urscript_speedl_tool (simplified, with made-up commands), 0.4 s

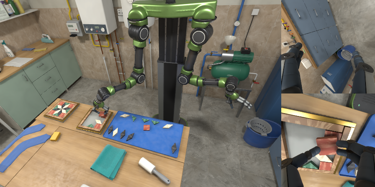R -419 971 911, 0 100 -1, 100 0 -2, 36, tips 0 -27 129, 12 27 131, -12 27 131. L 687 922 848, 59 71 -38, -39 66 64, 126, tips 0 75 145, 12 -74 147, -12 -74 147. Base. Camera 1874, -6 65 76, 100 9 0

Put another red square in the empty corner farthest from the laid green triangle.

right: speedl(in_tool([0.052, -0.175, 0.015, 0.01, 0.02, 0.48]), a=5)
right: rq_move(212)
right: set_thumb([0.000, 0.000, 0.000])
right: set_index([0.000, 0.000, 0.000])
right: set_middle([0.000, 0.000, 0.000])
left: speedl(in_tool([0.000, 0.000, -0.001, 0.00, 0.00, 0.00]), a=5)
left: rq_move(0)
left: set_thumb([0.000, 0.000, 0.000])
left: set_index([0.000, 0.000, 0.000])
left: set_middle([0.000, 0.000, 0.000])
set_base([0.000, 0.000, 0.000])
